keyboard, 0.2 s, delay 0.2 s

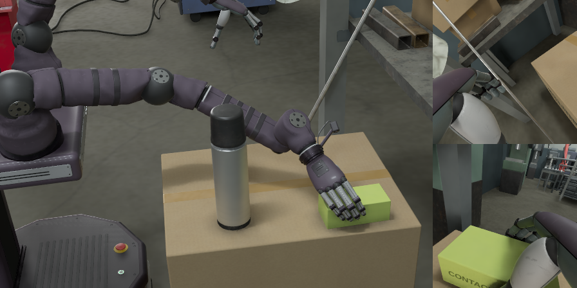R 279 965 1303, 50 86 -9, 15 -19 -97, 75, tips 16 -4 140, 21 87 140, 4 86 140, -13 85 136, -28 86 121. L 7 709 1795, 0 100 0, -99 0 -14, 114, tips 15 24 137, 21 -109 141, 4 -109 140, -13 -110 136, -28 -111 118. Camera 1600, -3 51 86, 100 7 0

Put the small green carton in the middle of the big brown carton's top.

R> a1 r11 x15
